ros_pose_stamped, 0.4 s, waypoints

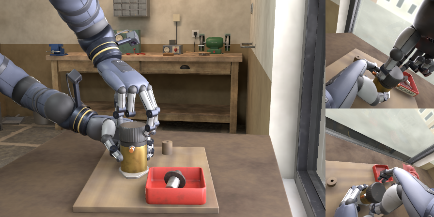R 551 -104 107, 0 0 -100, 60 -80 0, 67, tips 15 5 124, 24 88 125, 6 87 125, -10 41 60, -21 40 55. L 552 -98 47, 25 -86 -44, -96 -28 0, 44, tips 15 -13 124, 24 -71 125, 6 -72 126, -10 -43 56, -22 -42 51. Base. Camera 456 -841 294, 20 96 -20, 98 -21 -1
right_pose: {position: {x: 0.5510, y: -0.1042, z: 0.1073}, orientation: {x: -0.949, y: -0.316, z: -0.002, w: 0.001}}
right_gripper: {position: 0.0675}
right_thumb: {thumb_x: 0.0149, thumb_y: 0.0049, thumb_z: 0.1243}
right_index: {index_x: 0.0239, index_y: 0.0876, index_z: 0.1254}
right_middle: {middle_x: 0.0059, middle_y: 0.0872, middle_z: 0.1253}
right_ring: {ring_x: -0.0096, ring_y: 0.0410, ring_z: 0.0595}
right_little: {little_x: -0.0211, little_y: 0.0396, little_z: 0.0546}
left_pose: {position: {x: 0.5517, y: -0.0979, z: 0.0470}, orientation: {x: 0.678, y: -0.510, z: 0.423, w: 0.319}}
left_gripper: {position: 0.0440}
left_thumb: {thumb_x: 0.0150, thumb_y: -0.0128, thumb_z: 0.1240}
left_index: {index_x: 0.0238, index_y: -0.0713, index_z: 0.1254}
left_middle: {middle_x: 0.0060, middle_y: -0.0722, middle_z: 0.1256}
left_ring: {ring_x: -0.0099, ring_y: -0.0430, ring_z: 0.0562}
left_little: {little_x: -0.0219, little_y: -0.0418, little_z: 0.0508}
base: {forward: 0.0000, left: 0.0000, turn_left: 0.000}

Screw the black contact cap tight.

right_pose: {position: {x: 0.5510, y: -0.1038, z: 0.1069}, orientation: {x: -0.719, y: -0.695, z: -0.001, w: 0.000}}
right_gripper: {position: 0.0672}
right_thumb: {thumb_x: 0.0145, thumb_y: 0.0057, thumb_z: 0.1243}
right_index: {index_x: 0.0239, index_y: 0.0879, index_z: 0.1254}
right_middle: {middle_x: 0.0058, middle_y: 0.0875, middle_z: 0.1253}
right_ring: {ring_x: -0.0096, ring_y: 0.0406, ring_z: 0.0649}
right_little: {little_x: -0.0211, little_y: 0.0395, little_z: 0.0573}
left_pose: {position: {x: 0.5521, y: -0.0982, z: 0.0471}, orientation: {x: 0.679, y: -0.508, z: 0.422, w: 0.319}}
left_gripper: {position: 0.0294}
left_thumb: {thumb_x: 0.0174, thumb_y: -0.0478, thumb_z: 0.1151}
left_index: {index_x: 0.0221, index_y: -0.0559, index_z: 0.1215}
left_middle: {middle_x: 0.0058, middle_y: -0.0549, middle_z: 0.1192}
left_ring: {ring_x: -0.0101, ring_y: -0.0424, ring_z: 0.0560}
left_little: {little_x: -0.0213, little_y: -0.0414, little_z: 0.0511}
base: {forward: -0.0001, left: 0.0000, turn_left: 0.000}
